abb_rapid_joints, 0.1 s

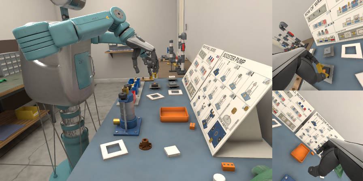R joints 97 62 -77 119 64 -80 58, 516 -262 234, 0 0 -100, 100 0 0, 33, tips 15 13 124, 15 80 125, 6 44 74. L joints 91 31 -92 105 50 -106 120, 526 177 116, 0 0 -100, -66 -75 0, 21, tips 15 -22 124, 15 -70 125, 6 -44 63. Torso joints 276. Base. Camera 577 -963 382, -14 94 -31, 99 13 -7
T_ROB_R: MoveAbsJ [96.8,62.0,-76.7,119.5,63.6,-80.0,57.6], vmax, fine, tool0;
T_ROB_R: g_MoveTo 33.3;
T_ROB_R: Set_thumb [15.2,13.3,123.9];
T_ROB_R: Set_index [14.9,79.6,125.1];
T_ROB_R: Set_middle [6.2,43.5,73.8];
T_ROB_L: MoveAbsJ [90.6,30.6,-91.9,105.1,50.1,-105.9,119.9], vmax, fine, tool0;
T_ROB_L: g_MoveTo 20.7;
T_ROB_L: Set_thumb [15.3,-21.7,124.1];
T_ROB_L: Set_index [15.3,-70.4,124.9];
T_ROB_L: Set_middle [6.5,-44.4,63.3];
Set_torso [276.2];
Set_base [0.0,0.0,0.0];

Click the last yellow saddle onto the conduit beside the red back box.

T_ROB_R: Set_thumb [15.2,13.2,124.0];
T_ROB_R: Set_middle [6.2,43.6,73.9];
T_ROB_L: MoveAbsJ [90.7,27.3,-93.0,110.1,48.9,-105.2,118.4], vmax, fine, tool0;
T_ROB_L: g_MoveTo 5.4;
T_ROB_L: Set_thumb [20.7,-65.4,105.8];
T_ROB_L: Set_index [22.2,-29.3,105.3];
Set_base [0.0,-0.2,0.0];
